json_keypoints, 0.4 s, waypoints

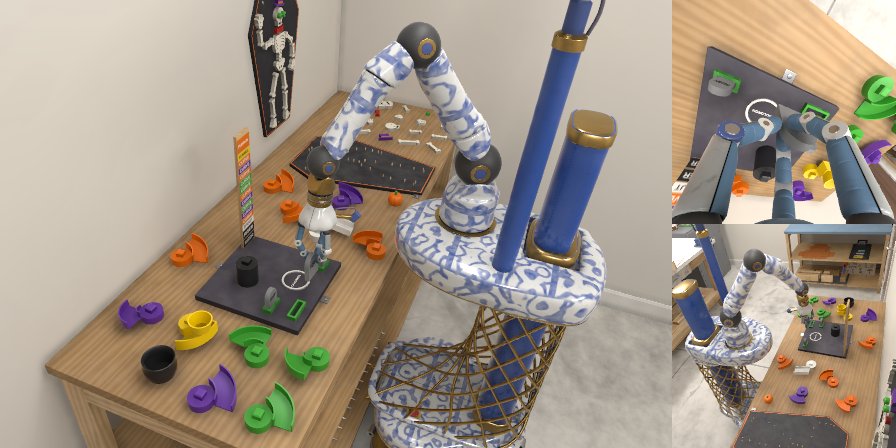R 376 269 131, 0 13 -99, 6 99 13, 8, tips 0 -11 145, 12 6 145, -11 6 146. Base. Camera -29 1229 999, 28 -75 -59, -92 -38 5
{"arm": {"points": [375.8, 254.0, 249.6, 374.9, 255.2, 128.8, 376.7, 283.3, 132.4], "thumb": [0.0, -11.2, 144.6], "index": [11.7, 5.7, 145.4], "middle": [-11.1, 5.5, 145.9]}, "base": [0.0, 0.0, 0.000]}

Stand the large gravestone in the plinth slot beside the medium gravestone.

{"arm": {"points": [379.0, 320.9, 221.5, 378.2, 327.3, 101.2, 378.4, 347.1, 103.9], "thumb": [0.0, -4.8, 141.6], "index": [-1.1, 1.4, 138.4], "middle": [1.8, 1.3, 138.9]}, "base": [0.4, -0.2, 0.001]}
